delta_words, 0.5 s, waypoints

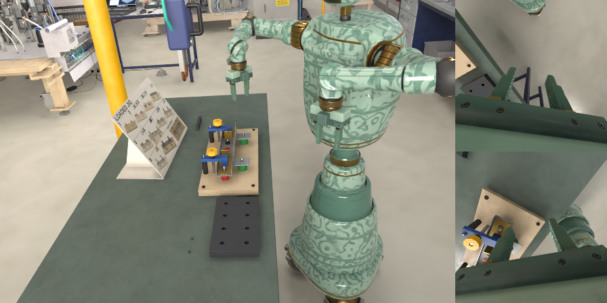R 4 657 1600, 0 100 0, 78 0 63, 60. L 260 610 1056, -1 100 1, 72 1 -70, 52. Base. Camera 1693, -4 50 86, 100 8 0

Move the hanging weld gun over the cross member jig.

R right 0 tipaway 0 L right 0 B449477501
